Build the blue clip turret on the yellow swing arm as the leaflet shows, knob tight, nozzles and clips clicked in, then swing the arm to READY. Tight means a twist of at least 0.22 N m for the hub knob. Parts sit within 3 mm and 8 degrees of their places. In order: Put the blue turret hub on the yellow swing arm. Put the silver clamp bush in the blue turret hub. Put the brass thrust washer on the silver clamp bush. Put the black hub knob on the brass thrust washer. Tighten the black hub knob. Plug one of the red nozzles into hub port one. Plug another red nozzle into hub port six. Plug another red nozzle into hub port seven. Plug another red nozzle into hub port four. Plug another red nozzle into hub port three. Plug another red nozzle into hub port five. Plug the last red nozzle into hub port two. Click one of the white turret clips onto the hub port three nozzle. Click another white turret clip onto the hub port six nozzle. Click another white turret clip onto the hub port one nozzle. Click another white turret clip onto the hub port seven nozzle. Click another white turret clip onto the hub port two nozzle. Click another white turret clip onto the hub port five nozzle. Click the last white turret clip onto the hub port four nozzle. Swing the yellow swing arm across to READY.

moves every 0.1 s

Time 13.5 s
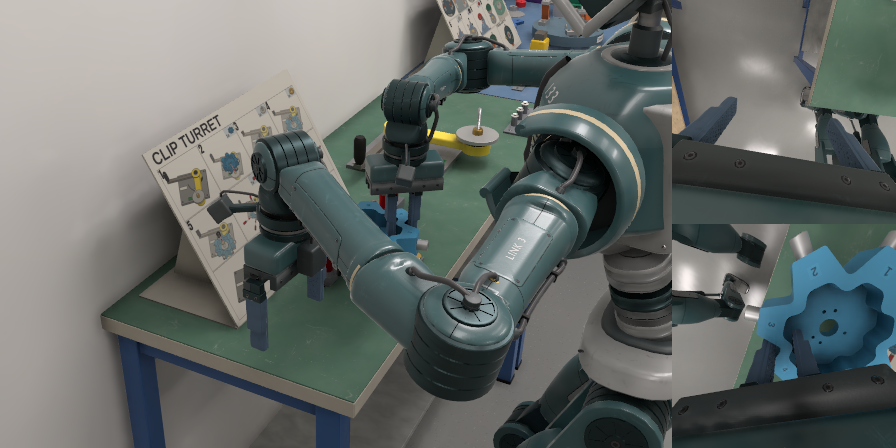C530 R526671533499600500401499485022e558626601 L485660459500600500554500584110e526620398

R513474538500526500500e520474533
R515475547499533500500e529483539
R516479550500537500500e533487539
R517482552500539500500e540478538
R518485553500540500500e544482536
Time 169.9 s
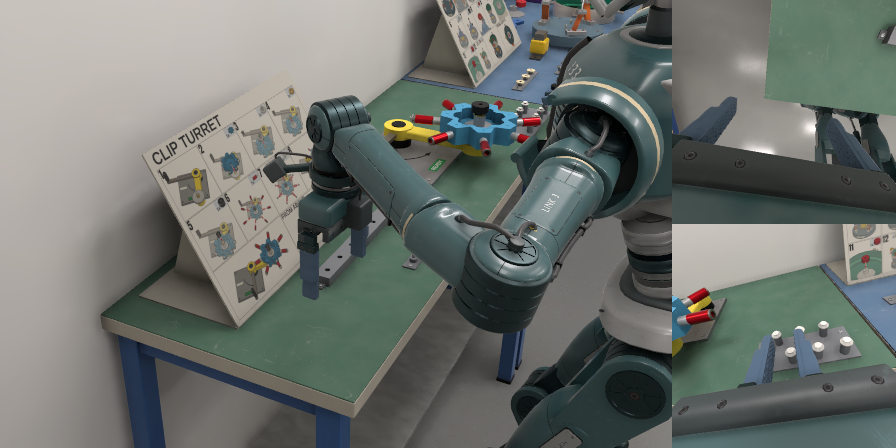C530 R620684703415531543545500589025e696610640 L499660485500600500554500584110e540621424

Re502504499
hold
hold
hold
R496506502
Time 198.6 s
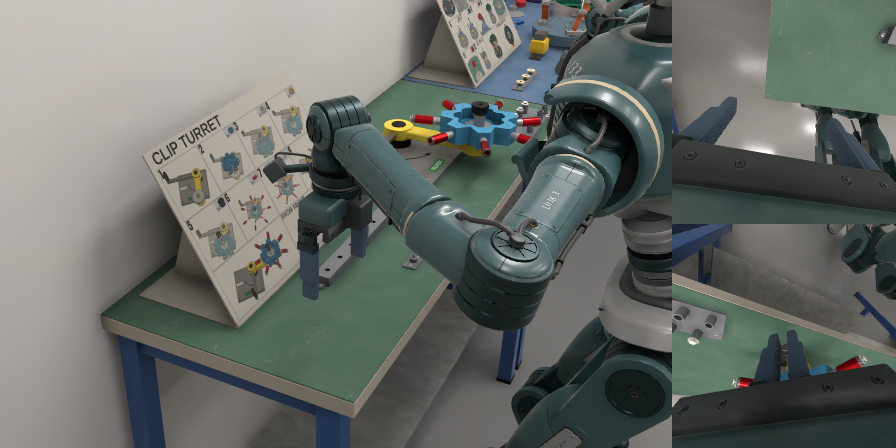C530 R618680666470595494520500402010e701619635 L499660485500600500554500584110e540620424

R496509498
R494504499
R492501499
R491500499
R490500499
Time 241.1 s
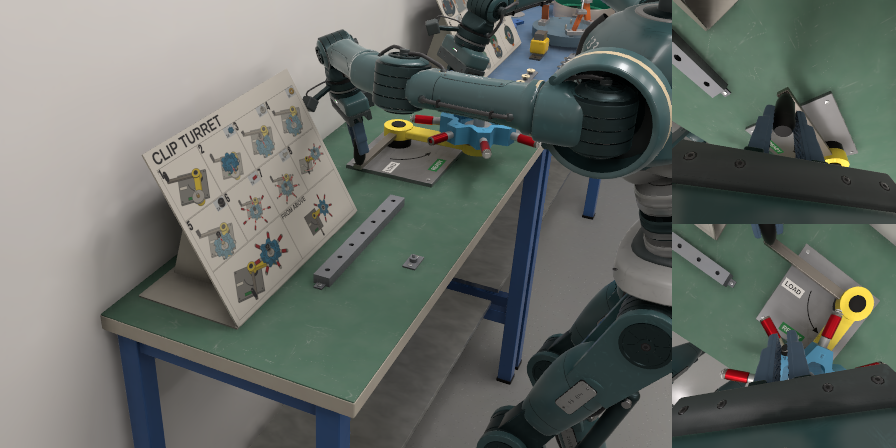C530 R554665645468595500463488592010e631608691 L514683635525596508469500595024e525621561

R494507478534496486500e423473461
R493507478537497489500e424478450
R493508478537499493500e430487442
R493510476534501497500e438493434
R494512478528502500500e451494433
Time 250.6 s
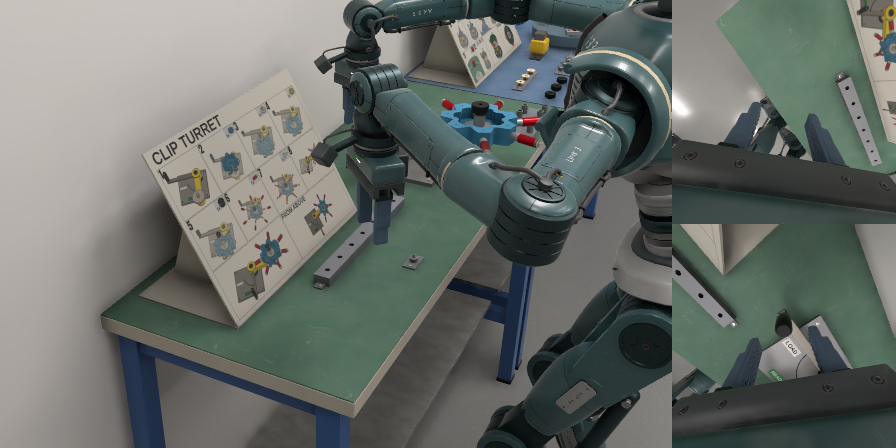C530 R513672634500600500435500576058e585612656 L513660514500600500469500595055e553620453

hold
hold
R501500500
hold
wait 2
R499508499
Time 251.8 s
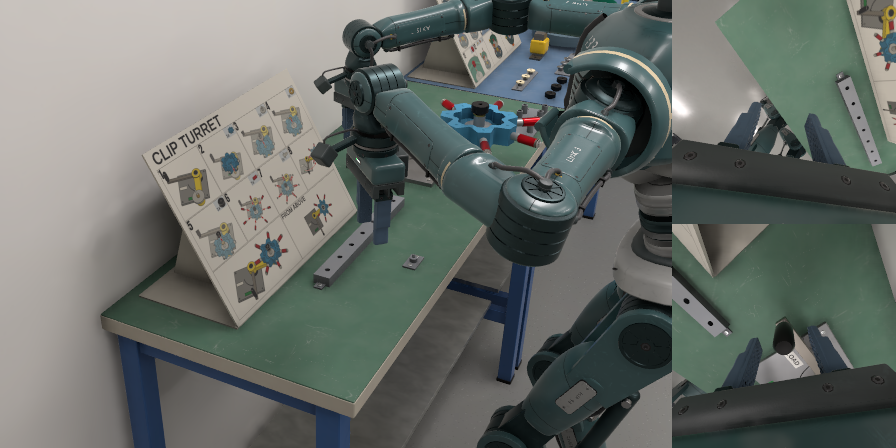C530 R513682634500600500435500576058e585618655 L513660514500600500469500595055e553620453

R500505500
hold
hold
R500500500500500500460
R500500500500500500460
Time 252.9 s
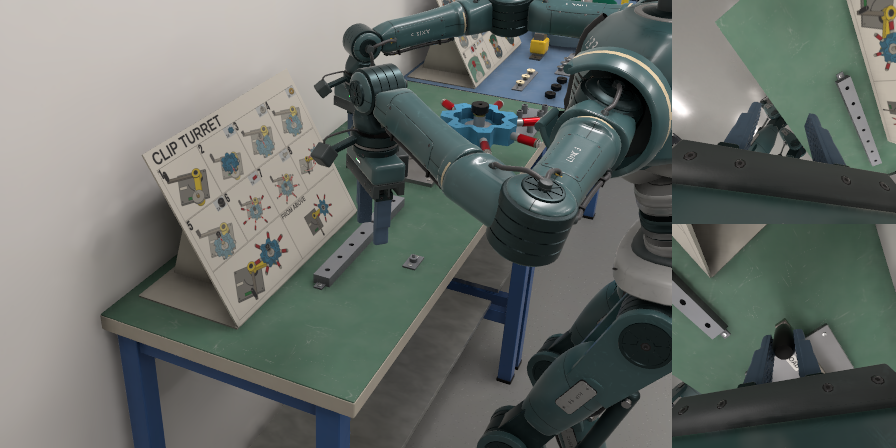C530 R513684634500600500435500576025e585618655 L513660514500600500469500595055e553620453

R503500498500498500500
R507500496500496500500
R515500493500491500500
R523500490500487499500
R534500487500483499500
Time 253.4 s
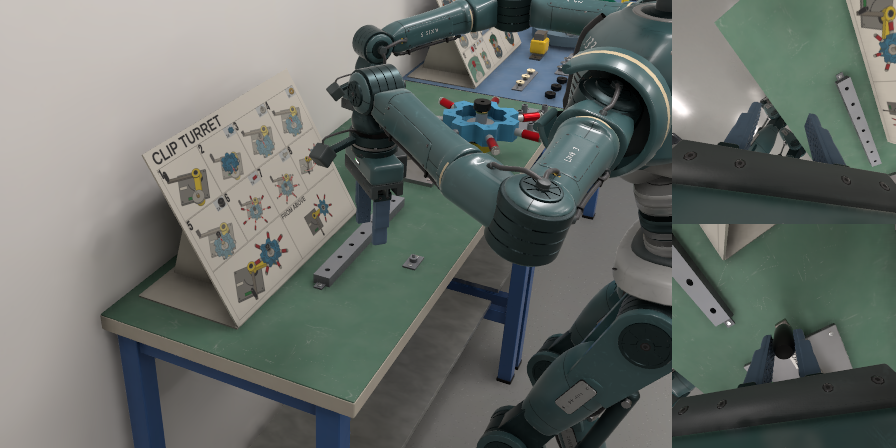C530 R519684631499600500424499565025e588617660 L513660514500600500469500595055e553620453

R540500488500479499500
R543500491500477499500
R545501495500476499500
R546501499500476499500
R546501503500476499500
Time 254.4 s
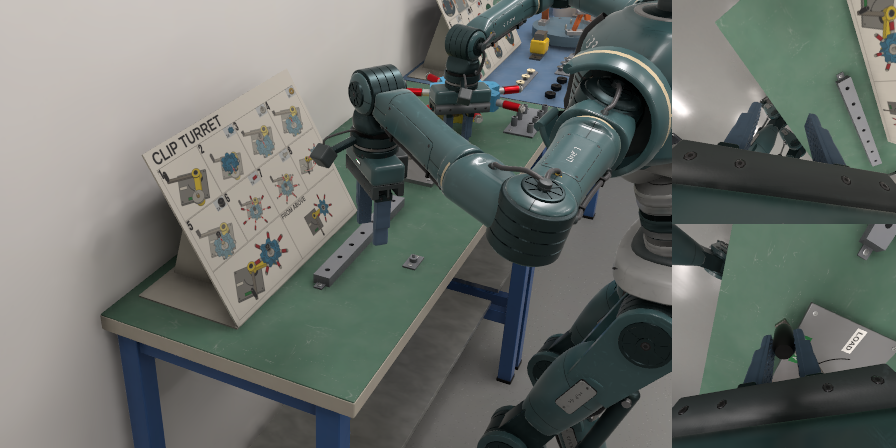C530 R564683637499600499402499478025e617613686 L513660513500600500469500595055e553620453

R538501528501476499500
R534501531500477499500
R530501532500479499500
R523501529500482499500
R517501524500486499500
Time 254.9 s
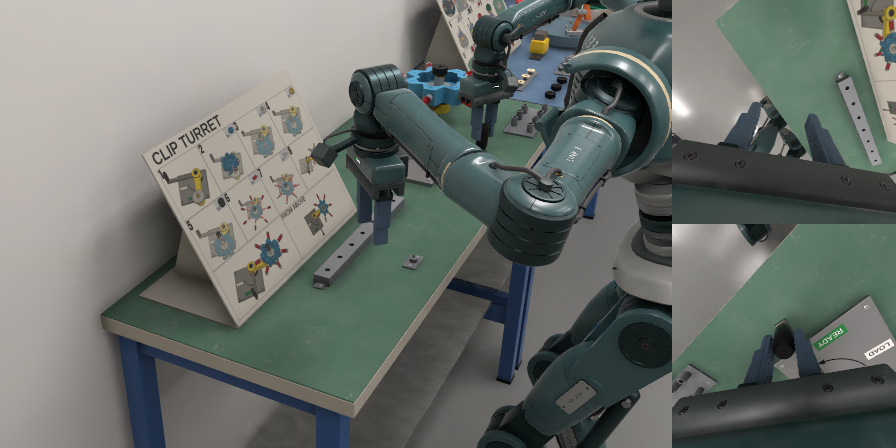C530 R578683651500600499419500441025e638613693 L513660514500600500469500595055e553620453

R511501517501491500500
R507501511501495500500
R503501505
hold
hold
hold
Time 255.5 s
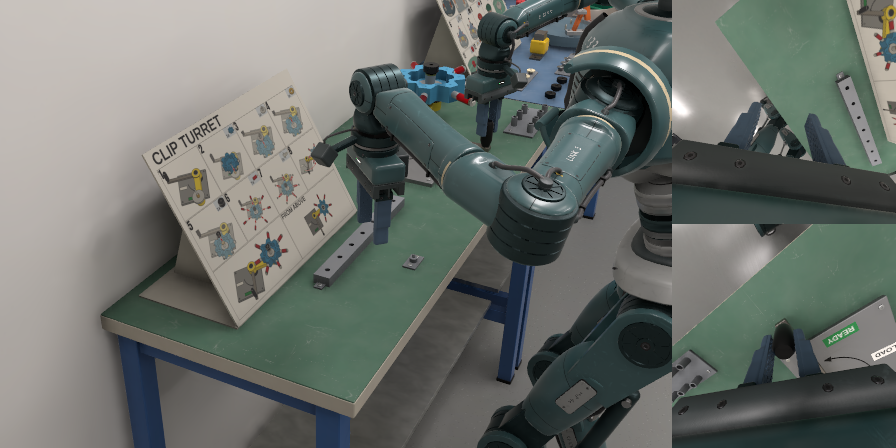C530 R580683656500600500424500435025e644613694 L513660514500600500469500595055e553620453

R500501499500501499537
hold
hold
hold
hold
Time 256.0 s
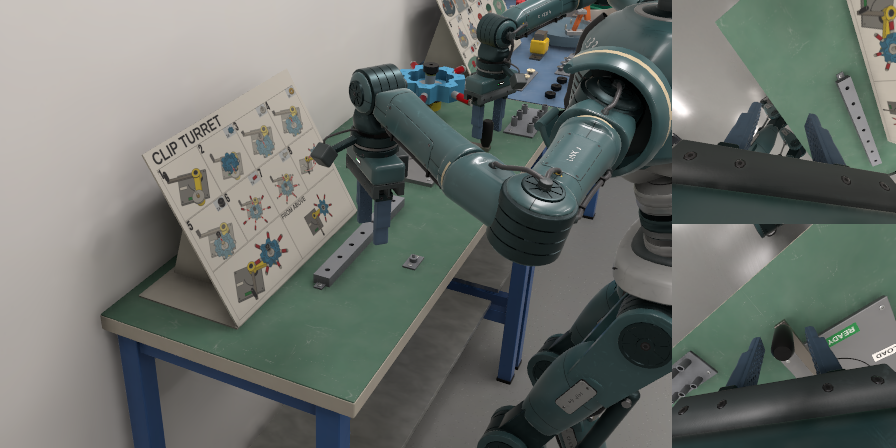C530 R580684655500600500424500436056e643614694 L513660514500600500469500595055e553620453

hold
R500499500
R500496500
R500491500
R500480500500500501500e503489499
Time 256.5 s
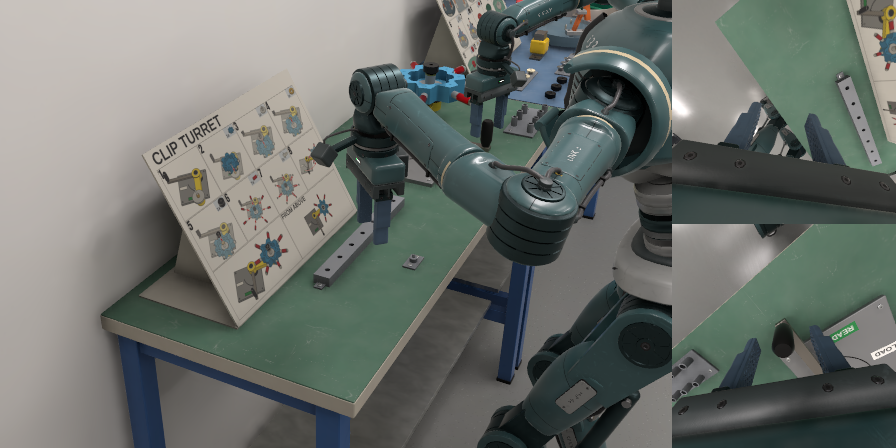C530 R580682655500600500423501436062e643613694 L513660514500600500469500595055e553620453

R499469500
R500458499499500499500 L500500500
R501454499
R500463500
R499476500500500500500
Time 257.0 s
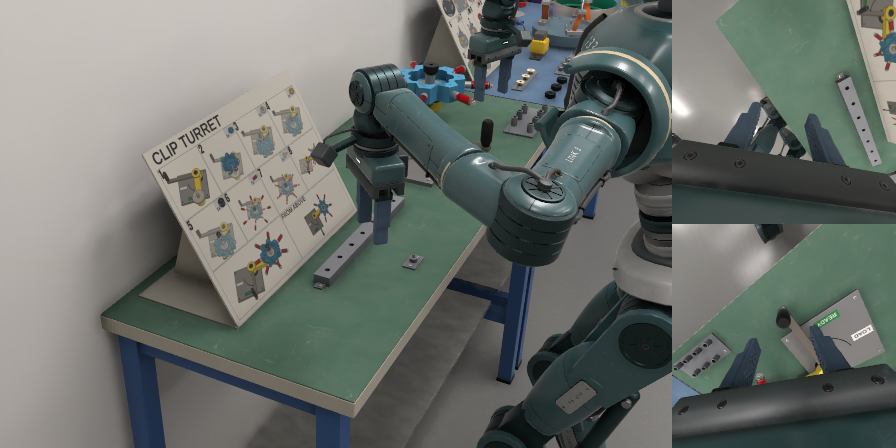C530 R580661655501600500423500436062e645605693 L513660514500600500469500595055e553620453

R500489500
R500497500
hold
hold
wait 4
R500500500500500501500
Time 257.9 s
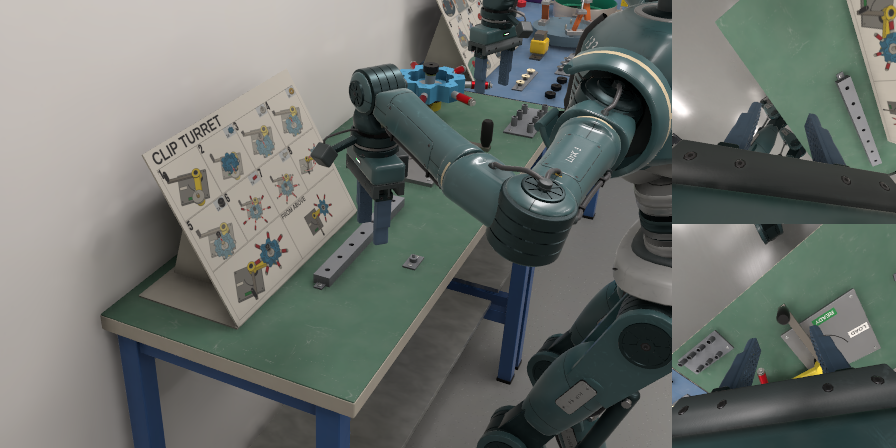C530 R580659655501600500423500436062e645604693 L513660514500600500469500595055e553620453

hold
hold
hold
hold
hold
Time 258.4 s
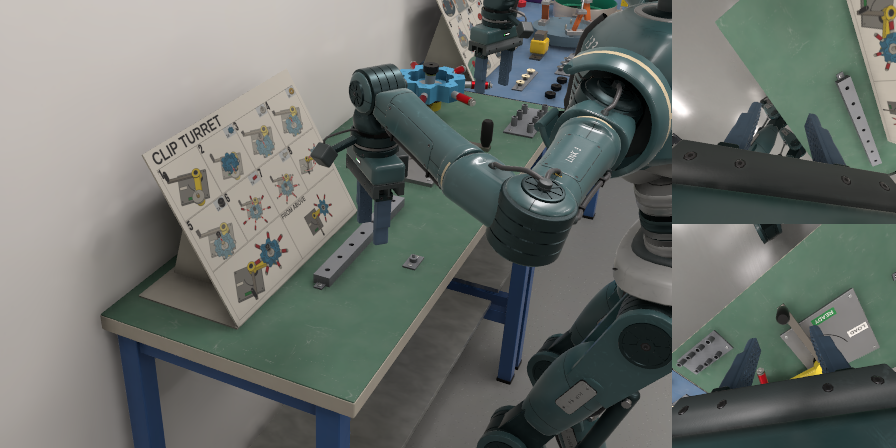C530 R580659655500600500424500436062e646604693 L513660514500600500469500595055e553620453

hold
hold
hold
hold
hold
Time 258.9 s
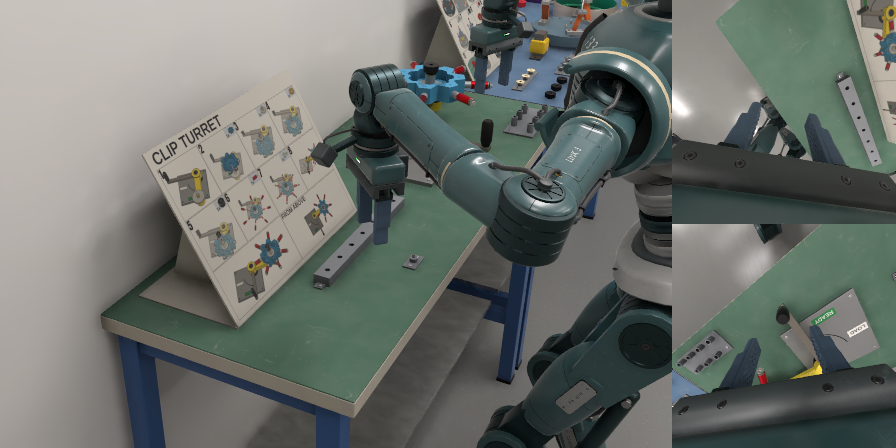C530 R580659655500600500423500436062e646604693 L513660514500600500469500595055e553620453

done
